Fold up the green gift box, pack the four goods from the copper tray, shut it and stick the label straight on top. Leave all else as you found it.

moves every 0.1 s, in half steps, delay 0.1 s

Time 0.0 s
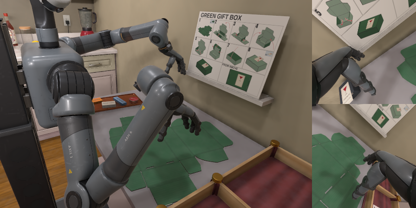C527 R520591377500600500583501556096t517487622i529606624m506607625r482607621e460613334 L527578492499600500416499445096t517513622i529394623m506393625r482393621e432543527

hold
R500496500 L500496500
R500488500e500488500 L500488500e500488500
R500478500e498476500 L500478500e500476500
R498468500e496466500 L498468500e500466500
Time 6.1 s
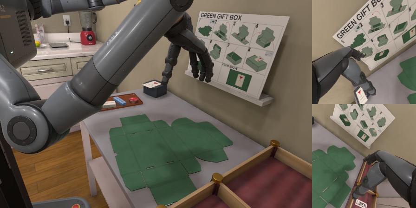C527 R520543373499600499584501554096t517487622i529606623m506607625r482607621e446553327 L530530488500600500415499448096t517513622i529394623m506393625r482393621e425496506

R520500533500494498500 L498500536500494500500 B493500490
R515500528 L496500530500494500500 B494500492
R511498524500496500500 L495500526 B495500494
R507500521 L493500521502496500500 B497500496
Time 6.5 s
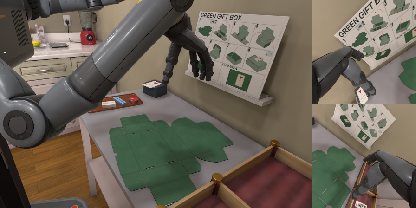C527 R521543375499600499584501555096t517487622i529606623m506607625r482607621e444551328 L529530490500600500415499447096t517513622i529394623m506393625r482393621e424496505

R504500517502498500500 L494500515
R502500512 L497500512500498500500
R503500508500498500500 L497502510
R501500506 L495500505
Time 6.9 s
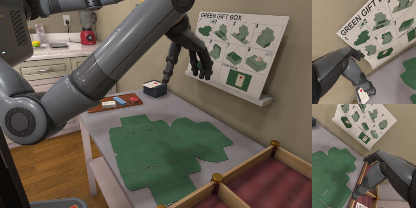C527 R521543377499600500583501555096t517487622i529606623m506607625r482607621e445551328 L528530492499600500416500445096t517513622i529394623m506393625r482393621e423496506

hold
hold
L500498500
hold
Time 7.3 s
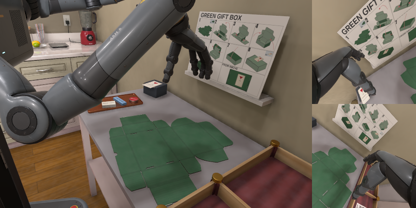C527 R521543378499600500583501556096t517487622i529606623m506607625r482607621e445551329 L527530493500600500416500445096t517513622i529394623m506393625r482393621e422496507

hold
hold
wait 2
Lm500512501r501507501
Lm500543489r503532498
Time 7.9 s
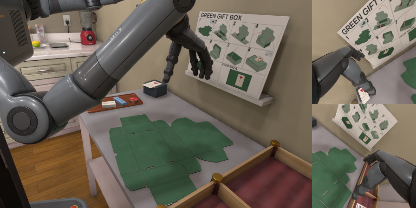C527 R521543378499600500583501556096t517487622i529606623m506607625r482607621e445551329 L527530493499600500416500445096t517513622i529394623m506393625r482393621e422496506

Li500501500m500559465r505561475
Lm500545456r504557450
Lm500521465r502533453
hold
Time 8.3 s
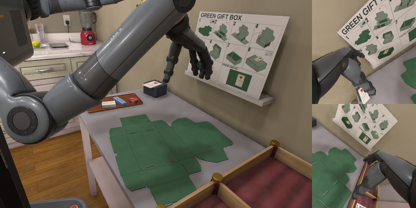C527 R521543378499600500583501556096t517487622i529606623m506607625r482607621e445551329 L527530493499600500416500445072t517513622i529395624m506453587r487458586e422496506

Lm500502493r500501492
Lm500501495r500500495
Rm500499500 Lr500499496
Rm500488501r501494501
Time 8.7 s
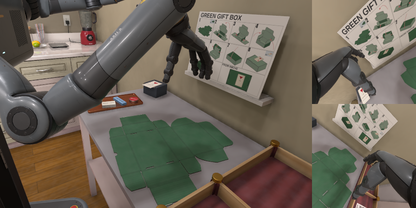C527 R521543378499600500583501556096t517487622i529606623m506607625r482607621e445551329 L527530493499600500416500445071t517513622i529395624m506456577r487461570e422496506

Rm500457489r503467498
Ri500499500m500442465r505439475
Rm500455456r504444454
Rm500479465r502469451
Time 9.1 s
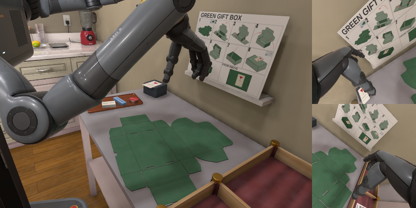C527 R521543378499600500583501556082t517487622i529606624m506565613r485572618e445551329 L527530493499600500416500445071t517513622i529395624m506457575r487460567e422496506

Rr500491472
Rm500498493
Rm500499495r500500495
L500500498
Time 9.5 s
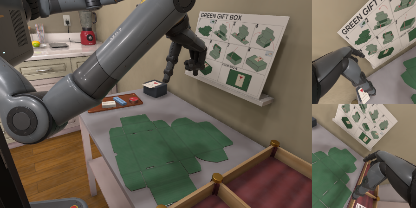C527 R521543378499600500583501556071t517487622i529605624m506544578r487539571e445551329 L527530493499600500416500445071t517513622i529395624m506457575r487460567e422496506

L503506492496500498500
L511518479489498495500
L517532462477496491500
L523544446467494488500
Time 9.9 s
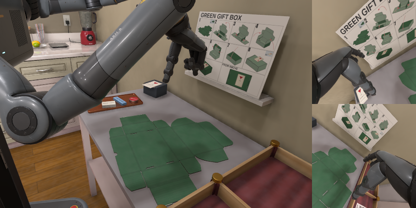C527 R521543378499600500583501556071t517487622i529605624m506544575r487540567e445551329 L529532490501600496417499445071t517513622i529395624m506457575r487460567e423497506

L527554429457492487500
L531558415445486485500e505544495
L530560407435480484500e505554493
L528560401423474484500e501566492
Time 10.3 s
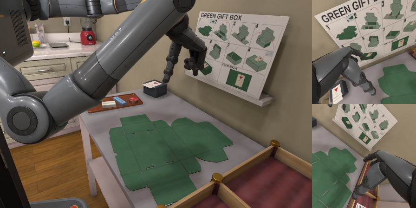C527 R521543378499600500583501556071t517487622i529605624m506544575r487540567e445551329 L535543474512593465420488441071t517513622i529395624m506457575r487460567e424505505

L527558399411468487500e497574490
L524550406400460492500e492582487
L522544424389450498500e484590484
L519540448381442503500e476596481
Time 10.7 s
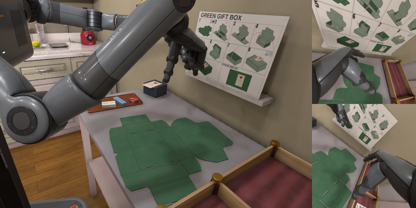C527 R521543378499600500583501556071t517487622i529605624m506544575r487540567e445551329 L542554451534552422434454441071t517513622i529395624m506457575r487460567e424521502

L515542478372434508500e466598478
L512528503364430511500e461594473
L509488521356432508500e461582471
L505454539348434505500
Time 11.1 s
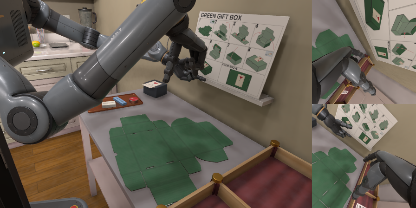C527 R521543378499600500583501556071t517487622i529605624m506544575r487540567e445551329 L547559445572479434459410484071t517513622i529395624m506457575r487460567e418542497

L496454562344434505500
L484482581346434509500
L470522593347434513500e467548470
L456560591351432516500e466546468
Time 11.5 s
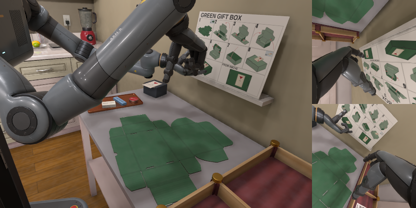C527 R521543378499600500583501556071t517487622i529605624m506544575r487540567e445551329 L546552464586463534450445567071t517513622i529395624m506457575r487460567e409558489

L442592577359432519500e464546463
L429612554366432522500e462542463
L420620530376434523500e464538463
L414618508390436527500e466534466
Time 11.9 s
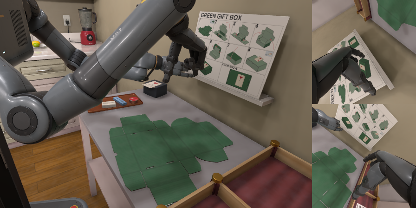C527 R521543378499600500583501556071t517487622i529605624m506544575r487540567e445551329 L532576481555540573418507557071t517513622i529395624m506457575r487460567e401567482

L411610489402438528500e470528468
L413596473412442529500e471522470
L418578464424450529500e475518473
L425562458438458529500e477516477
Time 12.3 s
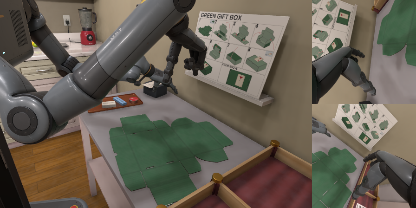C527 R521543378499600500583501556071t517487622i529605624m506544575r487540567e445551329 L513599478517588544402513511071t517513622i529395624m506457575r487460567e395571477

L434546460450464526500e482512480
L448534465461470521500e486510484
L459524473470478518500e489506489
L472514482480486514500e493504491
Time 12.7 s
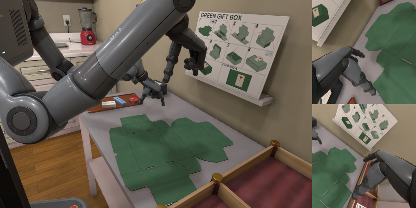C527 R521543378499600500583501556071t517487622i529605624m506544575r487540567e445551329 L498610468491599507402493482071t517513622i529395624m506457575r487460567e390574472

L487504490491492507500e499502496
hold
L500500500
hold
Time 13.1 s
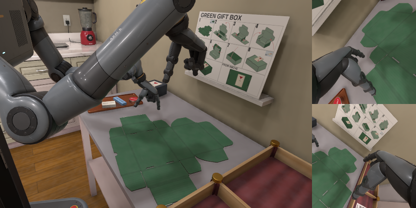C527 R521543378499600500583501556071t517487622i529605624m506544575r487540567e445551329 L494612465485599496404484476071t517513622i529395624m506457575r487460567e390575471

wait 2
R500498502500498498500
R501498508502496496500
R502496516507492495500
R501494522509488491500e497502496
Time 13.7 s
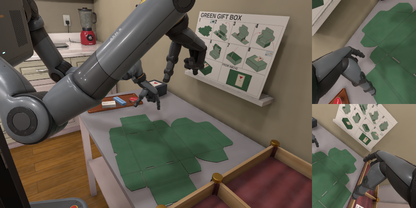C527 R521543379501600500582499557071t517487622i529605624m506544575r487540567e445551329 L494612465485599497404484476071t517513622i529395624m506457575r487460567e390575471

R501490528512486487500e495502491
R502486536516484486500e495504495
R501482542518480484500e494506497
R498478546523478481500e492508497
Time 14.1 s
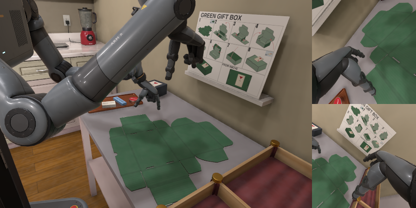C527 R522540387510599512574485566071t517487622i529605624m506544575r487540567e444552328 L494612465485599497404484476071t517513622i529395624m506457575r487460567e390575471

R496472550527478477500e490512497
R494464552531480476500e488512497
R492456551535480476500e488510497
R492448549539482475500e488510497
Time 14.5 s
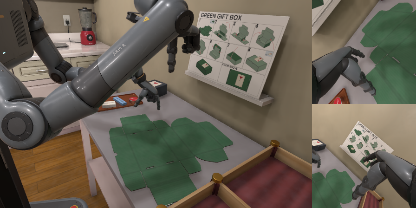C527 R522534397521593531560462571071t517487622i529605624m506544575r487540567e442554328 L494612465485599497404484476071t517513622i529395624m506457575r487460567e390575471

R493442541543486475500e487514494
R494436533547490476500e485514494
R497432522551496478500e482514496
R505432507555502483500e482516496
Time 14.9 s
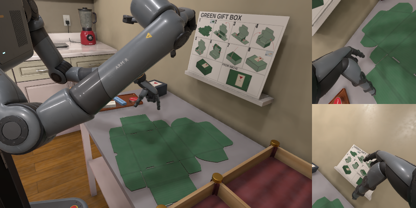C527 R521519409533569564540428556071t517487622i529605623m506544575r487540567e439557326 L494612465485599497404484476071t517513622i529395624m506457575r487460567e390575471

R513432490556510487500e482516496
R526442473555518493500e480516496
R538454456557524499500e478516495
R550474440554530507500e478516495
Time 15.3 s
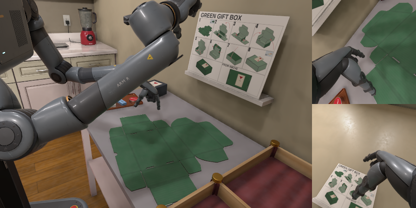C527 R525504406545535582537409518071t517487622i529605623m506544575r487540567e435560324 L494612465485599497404484476071t517513622i529395624m506457575r487460567e390575471

R559496427550538518500e478516497
R565520417547542528500e478518499
R565542413546542536500e478516499
R559562415543540544500e480514498
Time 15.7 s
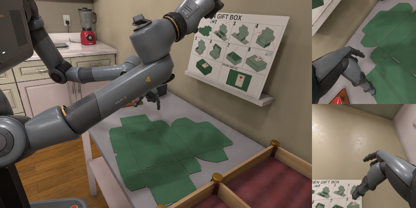C527 R537503391562515577548415478071t517487622i529605623m506544575r487540567e431562324 L494612465485599497404484476071t517513622i529395624m506457575r487460567e390575471

R557598416543542560500e478514495
R539616432537536563500e482514500
R525630449526532566500e486510500
R514660467507524575500e492504499
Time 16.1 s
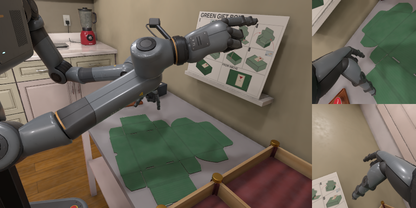C527 R549521373576520562562450440071t517487622i529605623m506544575r487540567e427565323 L494612465485599497404484476071t517513622i529395624m506457575r487460567e390575471

R505678491479508574500e500498500
R501664508456488561500e510494501
R498634514448474548500e518490502
R497608512449466538500e520488500
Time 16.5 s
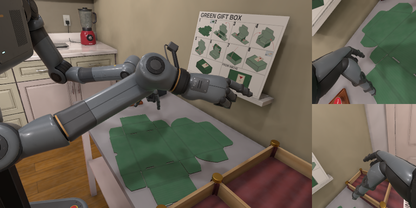C527 R550562370555568549579478442071t517487622i529605623m506544575r487540567e428565323 L494612465485599497404484476071t517513622i529395624m506457575r487460567e390575471

R493594507454462531500e518488502
R489588505456460527500e516488502
R486580502461460523500e516488502
R484572498465460522500e514488500
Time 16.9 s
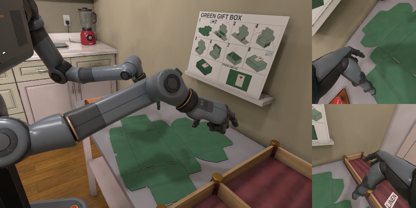C527 R547582371527590535594483471071t517487622i529605623m506544575r487540567e431563324 L494612465485599497404484476071t517513622i529395624m506457575r487460567e390575471

R482564498467460520500e514488502
R480558496471460519500e514490502
R480552496476462515500e512492501
R480546496480464514500e510492501
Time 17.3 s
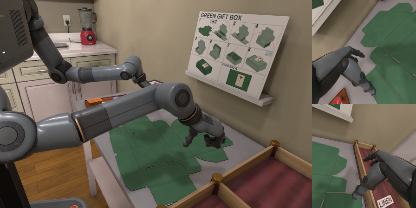C527 R542599370502599514600496508071t517487622i529605623m506544575r487540567e434560324 L494613465485599497404484476071t517513622i529395624m506457575r487460567e390575471

R482538496482466512500e510492501
R483532494485468510500e510492501
R485530494489472511500e508492501
R486524496491476509500e508494501
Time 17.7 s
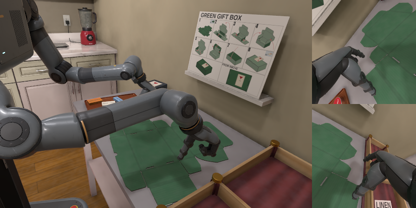C527 R538606368493600502595506530071t517487622i529605623m506544575r487540567e436559324 L494612465485599497404484476071t517513622i529395624m506457575r487460567e390575471

R488520497493478505500e506496501
R490514497493482505500
R492512497496486503500
R494508497498490502500
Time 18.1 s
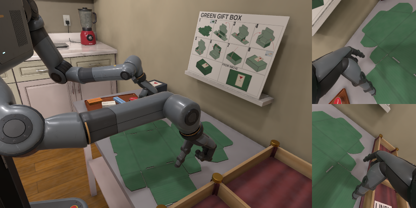C527 R535611367487599494588514545071t517487622i529605623m506544575r487540567e437557324 L494612465485599497404484476071t517513622i529395624m506457575r487460567e390575471

R496506498498494502500
hold
hold
Ri500499501 Li500501501
